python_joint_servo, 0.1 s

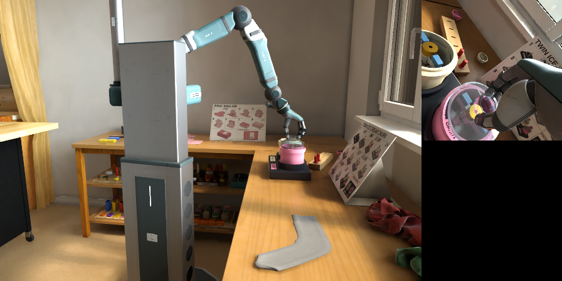R joints 58 53 106 -18 2, 373 -471 946, 3 0 -100, 50 -86 1, 32, tips 15 20 124, 20 67 125, 4 66 123. Torso joints 816. Base. Camera -1208 -651 1224, 92 35 -19, 35 -93 -1
arm.servo_j([1.013, 0.934, 1.858, -0.307, 0.040])
arm.gripper.move(0.032)
arm.move_thumb(0.015, 0.020, 0.124)
arm.move_index(0.020, 0.067, 0.125)
arm.move_middle(0.004, 0.066, 0.123)
torso.move(0.816)
base.move(0.000, 0.000, 0.000)

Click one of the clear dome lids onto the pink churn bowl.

arm.servo_j([1.012, 0.935, 1.862, -0.302, 0.041])
arm.gripper.move(0.017)
arm.move_thumb(0.015, 0.028, 0.123)
arm.move_index(0.020, 0.063, 0.124)
arm.move_middle(0.004, 0.064, 0.123)
torso.move(0.814)
